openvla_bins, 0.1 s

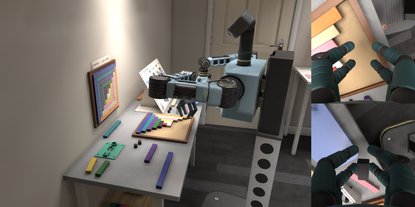R 315 -61 1703, 1 92 38, 70 27 -66, 14, tips 19 -15 131, 19 15 131, -19 17 131, -19 -17 131. L 175 62 1401, 2 92 38, 71 26 -66, 28, tips 18 22 131, 19 -22 131, -19 -22 131, -19 22 131. Base. Camera 675, -1 -92 -38

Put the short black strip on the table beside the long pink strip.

128 128 128 128 128 128 30 128 128 128 128 128 128 128 128 128 128 128 128 128 128 128 128 128 128 65 128 128 128 128 128 128 128 128 128 128 128 128 127 130 128
